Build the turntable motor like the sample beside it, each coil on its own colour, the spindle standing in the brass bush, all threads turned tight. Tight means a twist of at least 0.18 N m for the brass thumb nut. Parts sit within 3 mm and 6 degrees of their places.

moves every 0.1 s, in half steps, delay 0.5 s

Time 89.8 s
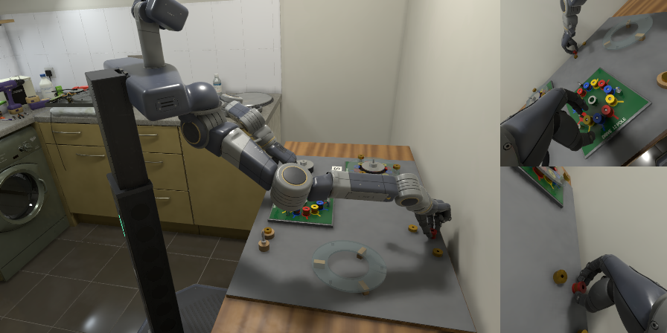C527 R623666461528595489569488572016t515531624i523561625m506562625r491541563l479539557e516609435 L519649522500600500407500538043t515482625i524424626m506424626r491460561l478461555e470606609

R403478567500484500500t500507498i499498499r500501497l500501498e463486469 L479502558l501500502e445504538
R401486567500484502500e469488476 L488504535
R401490567502486502500t500506498r500501498e472492481 L492502513500498500500
R401492567502486500500t500507498l500501499e476496485
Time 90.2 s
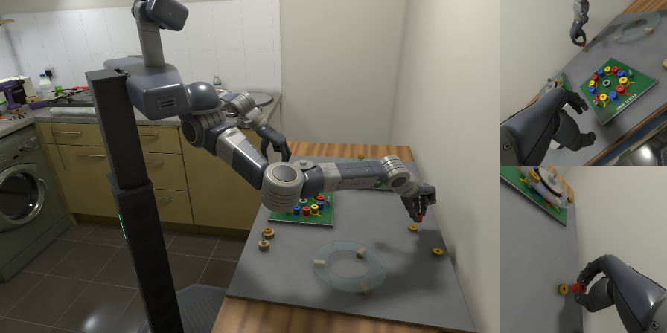C527 R612656469529595490565488575016t515530624i523561625m506562625r490540560l479539555e510603426 L513642541501600500406501535044t515483625i524424626m506423626r491460565l478461557e459606623

R399496566500484500500t500508498m500495498e481498490
R399500568500484500500t501511497i500496499m500494497e487504494
R399502568500484502500t501512497i500495499m500493497l500501500
R399506568500486502500t501513497r499501500
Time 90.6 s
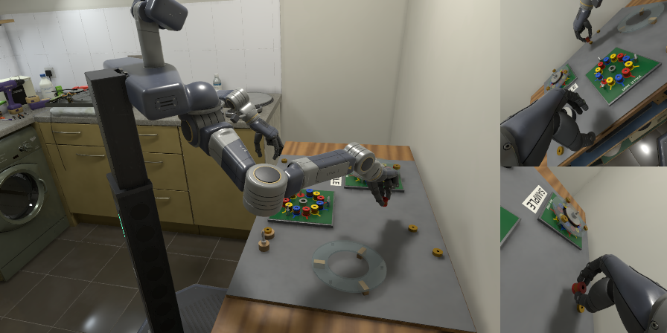C527 R588651485530595493555489583017t515530624i523562625m506563625r490542557l479540552e499600417 L508643554500600500406500534044t515483625i524424626m506423626r490460566l479461559e446607632

R401510567500486500500
R404516565500486500500t500508498i499498500m499496499r500501499
R406520563500486500500
R421520555502488500500t500505499i499499500m500497499r500500501
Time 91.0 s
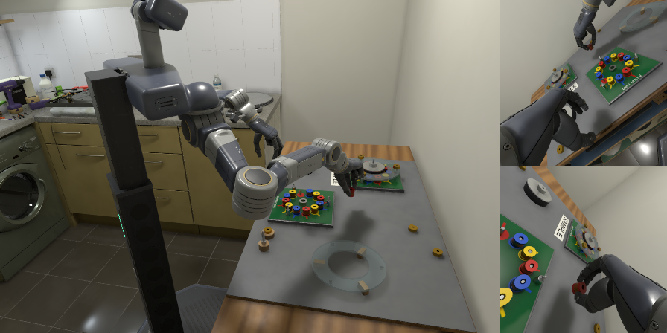C527 R566651500531595497545488588017t515530624i524561625m507562625r490542556l478541551e495601415 L508643554500600500406500533044t515483625i524424626m506423626r490460566l479461559e446607632

R443516539502492502500t500503499i500499499r500499502l501499501
R465512522500496502500r500499503l501499502
R485504508t500503499m500497499r500499503l501499503
R496500502500498500500t500505499r500499503
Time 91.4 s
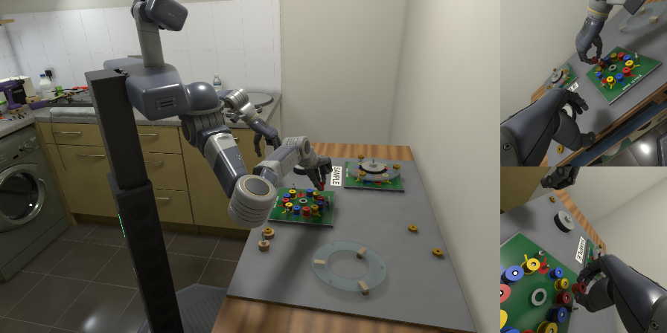C527 R545654515531595500536488593017t515530624i524561626m506562625r490543556l478542551e494610418 L508643554500600500406500533044t515483625i524424626m506423626r490460566l479461559e446607632

Rt500507499m499496499r500499501
Rt500508498i500498500r500500499l500500499
Rm500495498r500501498
hold
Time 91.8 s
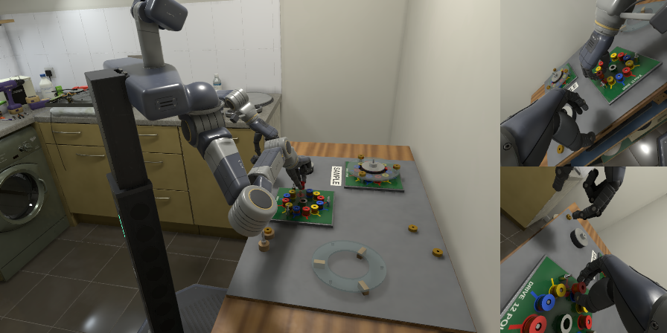C527 R535657522530595502531488594018t515529624i524561625m507562625r490542558l478541553e494616420 L508643554500600500406500533044t515483625i524424626m506423626r490460566l479461559e446607632

Rt500505499
Rt500504499i499499500m500496499
Rr500499501l501500501
hold
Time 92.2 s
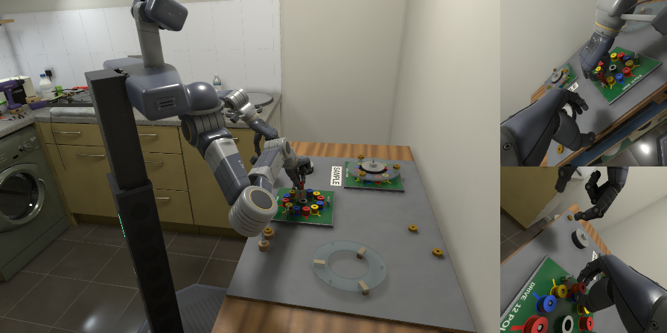C527 R535657522530595502530488595017t515530624i524562625m506562626r490542559l478541554e494615420 L508643554500600500406500533044t515483625i524424626m506423626r490460566l479461559e446607632

R498500500t500504499m499497499r500499502
Rl500499502
R498500500t500503500m500498499r500500502
Ri500500499r500500502l500499502
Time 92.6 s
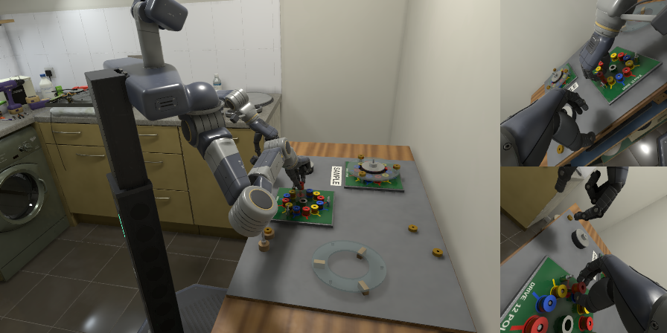C527 R535657522530595502530488595017t515529624i524561626m507562625r490542558l478541553e494615420 L508643554500600500406500533044t515483625i524424626m506423626r490460566l479461559e446607632

Rt500502499r500500502
R496500500r500499502l500500502
R496504500t500502499
R496508500t500507499i500498500m500497499
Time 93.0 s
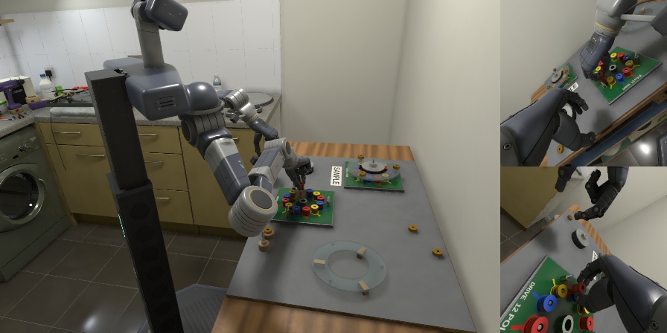C527 R535658522530595502530488595018t515529624i523561626m506562626r490541561l479540555e494615420 L508643554500600500406500533044t515483625i524424626m506423626r490460566l479461559e446607632

R496516500t501511497i500496499m499495498r500501498l501501498
R496522500t501514497i499494499m499494498r500500497
R498524500t501511497i499495499
R498522500t500509498i499496499r500500497l500500498
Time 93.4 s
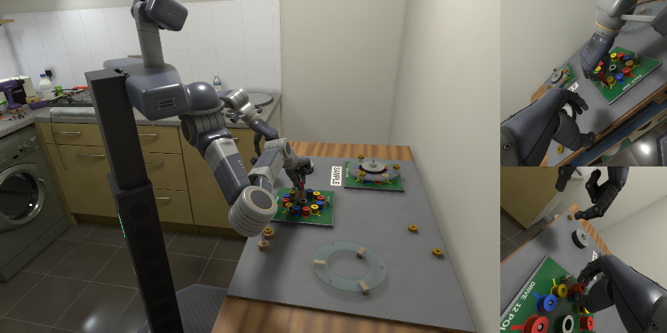C527 R535658522530595502530488595019t515528624i523562625m507562625r490541563l478539557e494616420 L508643554500600500406500533044t515483625i524424626m506423626r490460566l479461559e446607632

R498512502t500507498i500497499m500495498l500500498
Rt500505499i500498500m500496499l500500498
Rt501504499m500497499r499501499
Rr499501500
